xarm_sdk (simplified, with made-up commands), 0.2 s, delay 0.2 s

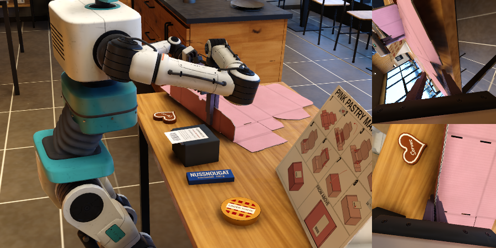R 414 -42 830, 0 7 -100, 99 14 1, 3. L 577 269 842, 28 -88 -39, 25 46 -85, 50. Base. Camera -294 -1344 1511, 39 82 -43, 91 -42 1
right.set_servo_cartesian([414.1, -42.2, 830.3, 179.7, -3.7, 98.0])
right.set_gripper_position(17)
left.set_servo_cartesian([577.5, 269.1, 841.6, -114.5, 20.1, -171.3])
left.set_gripper_position(334)
base.move(0.0, 0.0, 0.0)

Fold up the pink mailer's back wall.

right.set_servo_cartesian([414.2, -42.3, 830.1, 179.9, -4.1, 97.9])
right.set_gripper_position(0)
left.set_servo_cartesian([589.2, 221.2, 840.7, -114.6, 20.0, -171.2])
